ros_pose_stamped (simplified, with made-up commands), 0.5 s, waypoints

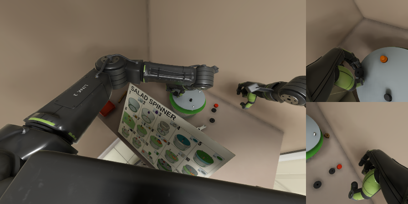R 455 -348 165, 0 0 -100, 100 0 0, 30, tips 16 16 107, 16 77 108, 6 44 75, -10 40 66, -21 40 59. L 473 -53 142, 0 0 -100, -73 -69 0, 26, tips 15 -26 124, 24 -67 125, 7 -68 125, -10 -40 66, -22 -39 60. Base. Head 9 56. Camera 93 8 602, 55 9 -83, 15 -99 0
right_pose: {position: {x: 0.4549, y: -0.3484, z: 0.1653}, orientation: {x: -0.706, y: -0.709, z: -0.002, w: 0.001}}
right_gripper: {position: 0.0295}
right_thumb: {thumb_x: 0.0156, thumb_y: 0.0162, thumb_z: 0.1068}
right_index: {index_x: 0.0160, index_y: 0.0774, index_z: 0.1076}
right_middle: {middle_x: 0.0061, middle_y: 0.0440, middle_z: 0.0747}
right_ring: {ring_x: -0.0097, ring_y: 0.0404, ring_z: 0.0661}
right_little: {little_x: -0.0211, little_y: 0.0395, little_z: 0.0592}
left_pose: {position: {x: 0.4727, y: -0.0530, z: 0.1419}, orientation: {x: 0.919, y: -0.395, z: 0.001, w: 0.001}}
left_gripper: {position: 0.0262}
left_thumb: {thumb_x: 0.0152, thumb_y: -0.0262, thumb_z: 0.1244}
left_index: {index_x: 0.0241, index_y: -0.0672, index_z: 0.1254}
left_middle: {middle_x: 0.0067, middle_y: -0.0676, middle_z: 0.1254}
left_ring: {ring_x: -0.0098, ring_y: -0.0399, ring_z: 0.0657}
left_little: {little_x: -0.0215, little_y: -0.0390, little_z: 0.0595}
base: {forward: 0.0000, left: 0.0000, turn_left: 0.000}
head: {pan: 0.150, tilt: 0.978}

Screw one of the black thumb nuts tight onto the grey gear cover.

right_pose: {position: {x: 0.4547, y: -0.3485, z: 0.1651}, orientation: {x: -0.706, y: -0.708, z: -0.002, w: 0.001}}
right_gripper: {position: 0.0293}
right_thumb: {thumb_x: 0.0162, thumb_y: 0.0169, thumb_z: 0.1069}
right_index: {index_x: 0.0157, index_y: 0.0777, index_z: 0.1078}
right_middle: {middle_x: 0.0061, middle_y: 0.0444, middle_z: 0.0744}
right_ring: {ring_x: -0.0098, ring_y: 0.0402, ring_z: 0.0658}
right_little: {little_x: -0.0208, little_y: 0.0395, little_z: 0.0592}
left_pose: {position: {x: 0.4720, y: -0.0538, z: 0.1428}, orientation: {x: 0.918, y: -0.396, z: 0.001, w: 0.000}}
left_gripper: {position: 0.0062}
left_thumb: {thumb_x: 0.0156, thumb_y: -0.0357, thumb_z: 0.1226}
left_index: {index_x: 0.0236, index_y: -0.0616, index_z: 0.1250}
left_middle: {middle_x: 0.0062, middle_y: -0.0615, middle_z: 0.1243}
left_ring: {ring_x: -0.0098, ring_y: -0.0404, ring_z: 0.0647}
left_little: {little_x: -0.0212, little_y: -0.0390, little_z: 0.0593}
